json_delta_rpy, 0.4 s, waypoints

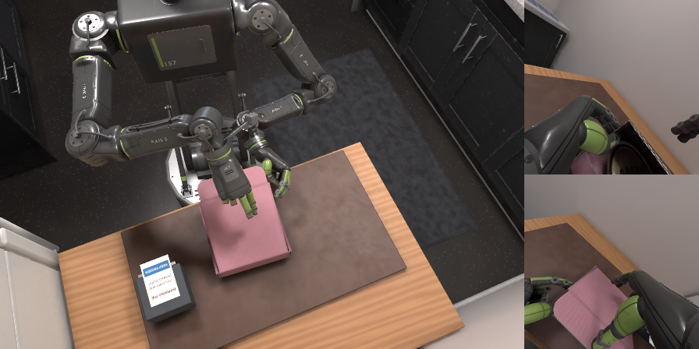R 504 85 192, 0 0 -100, 95 31 0, 96, tips 15 -12 123, 23 106 124, 7 106 125, -10 40 66, -21 39 59. L 492 172 109, 93 -29 -24, -30 -95 0, 0, tips 16 -36 124, 24 -51 124, 6 -52 125, -10 -43 56, -22 -42 51. Camera 882 89 1139, -41 6 -91, 18 98 -2

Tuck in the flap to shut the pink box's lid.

{"right": {"position": {"x": -10.9, "y": -0.6, "z": -30.1}, "rotation": {"roll": 0.0, "pitch": -0.4, "yaw": 0.6}, "thumb": {"thumb_x": 0.1, "thumb_y": 0.1, "thumb_z": 0.0}, "index": {"index_x": -0.1, "index_y": -0.6, "index_z": 0.0}, "middle": {"middle_x": 0.0, "middle_y": 0.2, "middle_z": 0.0}, "ring": {"ring_x": 0.0, "ring_y": 0.1, "ring_z": -0.7}, "little": {"little_x": -0.4, "little_y": -0.1, "little_z": 0.0}}, "left": {"position": {"x": 0.2, "y": -0.1, "z": -0.3}, "rotation": {"roll": 0.0, "pitch": 0.1, "yaw": -0.3}, "thumb": {"thumb_x": 1.1, "thumb_y": -8.8, "thumb_z": -2.7}, "index": {"index_x": -1.9, "index_y": 6.5, "index_z": -2.8}, "middle": {"middle_x": -0.2, "middle_y": 2.9, "middle_z": -1.2}, "ring": {"ring_x": -0.1, "ring_y": -0.3, "ring_z": -0.3}, "little": {"little_x": 0.6, "little_y": 0.9, "little_z": 0.7}}}
